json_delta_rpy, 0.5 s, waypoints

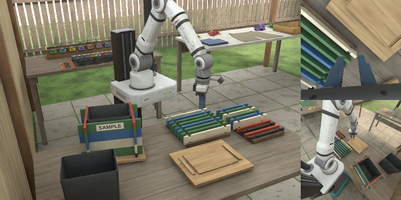R 537 55 254, 0 -1 -100, 60 -80 1, 24. Base. Camera 1488 -856 880, -77 49 -41, 55 83 -3

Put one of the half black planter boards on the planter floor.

{"arm": {"position": {"x": 72.3, "y": 177.7, "z": -44.8}, "rotation": {"roll": 0.5, "pitch": 0.0, "yaw": 20.6}}, "base": {"forward": -0.2, "left": 0.0, "turn_left": 0.0}}
